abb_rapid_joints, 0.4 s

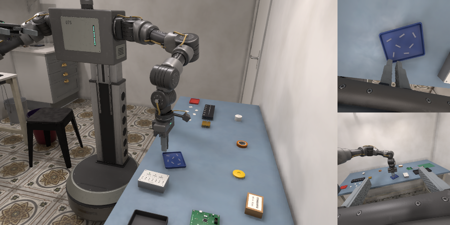R joints 50 37 -18 134 -57 6 -93, 436 -72 439, 16 98 -7, 98 -15 11, 110. L joints 79 62 -98 79 -73 -5 12, 487 554 46, 0 5 -100, 100 -8 0, 9. Torso joints 760. Camera 1260 738 549, -89 -20 -40, -24 97 4
T_ROB_R: MoveAbsJ [50.3,37.0,-17.6,134.0,-56.7,6.5,-93.0], vmax, fine, tool0;
T_ROB_R: g_MoveTo 110.0;
T_ROB_L: MoveAbsJ [79.2,62.4,-97.6,79.3,-73.0,-4.8,12.2], vmax, fine, tool0;
T_ROB_L: g_MoveTo 8.8;
Set_torso [760.3];

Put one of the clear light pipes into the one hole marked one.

T_ROB_L: MoveAbsJ [76.5,62.1,-96.5,77.1,-70.8,-2.1,15.6], vmax, fine, tool0;
T_ROB_L: g_MoveTo 9.4;
